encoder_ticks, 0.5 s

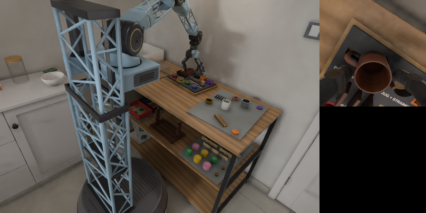R joints -21 69 -10 64 13 48 73, 872 228 851, -1 -1 -100, 44 -90 0, 65, tips 0 -45 176, 30 107 170, 0 43 178, -30 106 171. Torso joints 635. Base. Camera -413 -721 1499, 59 59 -55, 73 -68 5
1808,2838,1931,2780,2191,2594,2879,65,0,-45,176,30,107,170,0,43,178,-30,106,171,635,0,0,2048

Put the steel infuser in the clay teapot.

1818,2780,1927,2826,2187,2606,2862,68,0,-47,176,30,124,157,0,44,178,-30,124,158,635,0,0,2048
